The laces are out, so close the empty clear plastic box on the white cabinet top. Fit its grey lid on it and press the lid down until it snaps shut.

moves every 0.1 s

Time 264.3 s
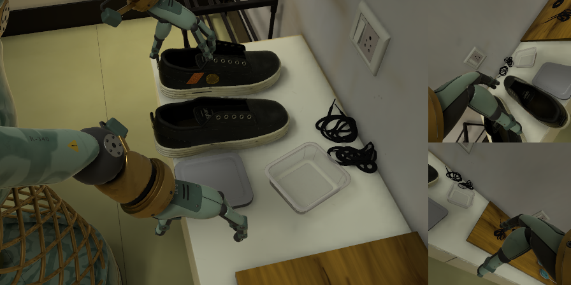C552 R495636320500600500600500502081t513490603i518589604m503590605e439559288 L484638408500600500400500498081t513510603i518411604m503410605e434557383

R499500500 L499500500
Le498496512
Le491491529
Le488492539
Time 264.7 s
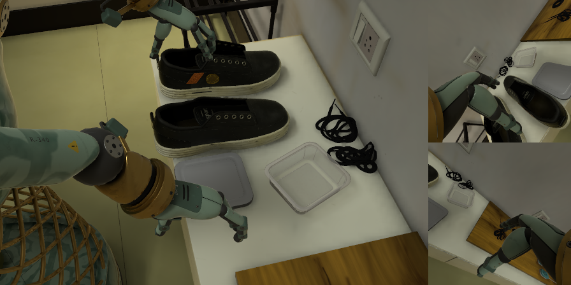C552 R495636319500600500600500502081t513490603i518589604m503590605e439559288 L484638408500600500400500498081t513510603i518411604m503410605e431554389

Le489495538
Le492499531
Le496501523
Le498501516
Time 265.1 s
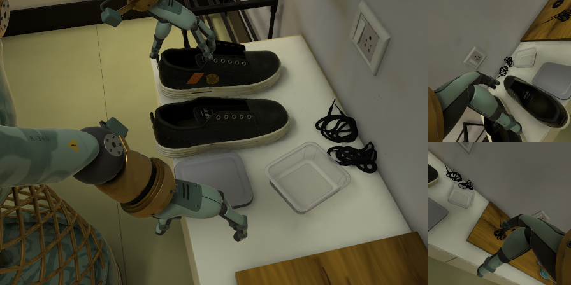C552 R495636320500600500600500502081t513490603i518589604m503590605e439559288 L484639408500600500400500498081t513510603i518411604m503410605e427553403

Le499501510
hold
Le501502506
hold
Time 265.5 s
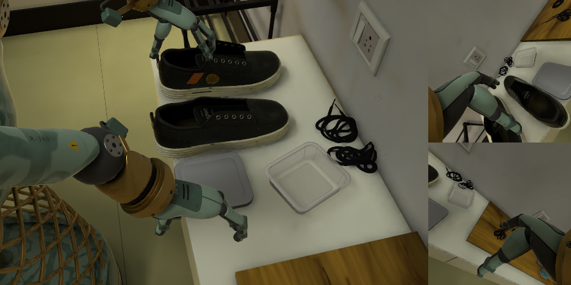C552 R495636320500600500600500502081t513490603i518589604m503590605e439559288 L484639408500600500400500498081t513510603i518411604m503410605e426553407

Le501501505
hold
hold
Le501502504
